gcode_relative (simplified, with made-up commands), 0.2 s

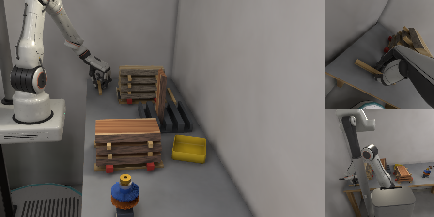R 365 409 22, -1 0 -100, 100 -2 -1, 11, tips 21 48 177, 34 80 179, 9 81 178, -14 57 90, -30 56 81. Base. Camera 315 -1337 741, 22 87 -44, 98 -21 8

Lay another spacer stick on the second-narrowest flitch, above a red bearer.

G91 G1 X0.5 Y0.5 Z12.2 A0.0 B0.0 C0.0 S0.0
M100 (ring) 0.1 -0.1 -3.7
M100 (little) 0.4 1.1 -3.1
